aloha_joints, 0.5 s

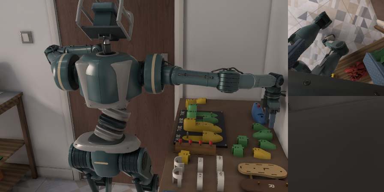R joints 85 113 -98 70 -83 79 -138, 146 -739 87, 1 1 -100, -100 -7 -1, 70. L joints 96 41 -78 142 105 -96 147, 250 120 202, 0 -1 -100, 70 -71 1, 110. Torso joints 348. Base. Camera -1173 -423 716, 91 20 -36, 20 -98 -4
[1.674, 0.710, -1.362, 2.481, 1.832, -1.671, 2.574, 1.00, 1.480, 1.975, -1.705, 1.222, -1.453, 1.378, -2.411, 0.64, 0.348, 0.000, 0.000, 0.000]

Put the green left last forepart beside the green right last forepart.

[1.685, 0.709, -1.351, 2.476, 1.851, -1.677, 2.573, 1.00, 1.507, 1.938, -1.886, 1.187, -1.400, 1.238, -2.428, 0.64, 0.343, 0.000, 0.000, 0.000]
